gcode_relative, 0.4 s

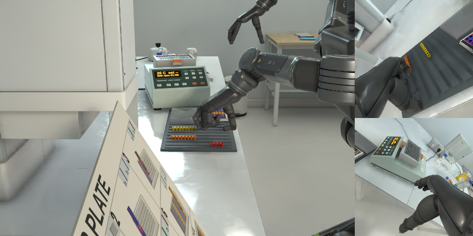R 343 -342 1059, 0 0 -100, 100 0 0, 96, tips 15 -12 123, 21 106 124, 4 106 125, -13 107 122, -28 104 102. L 486 198 878, 0 0 -100, -100 1 0, 27, tips 16 -17 107, 16 -76 107, 6 -43 74, -10 -40 66, -22 -39 59. Base. Camera 538 1297 1280, 5 -95 -31, -100 -4 -1

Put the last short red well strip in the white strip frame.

T1 G91 G1 X-0.4 Y0.4 Z0.3
T2 G91 G1 X-2.1 Y45.6 Z-5.6 A-0.2 B-0.1 C-0.5 S27.9
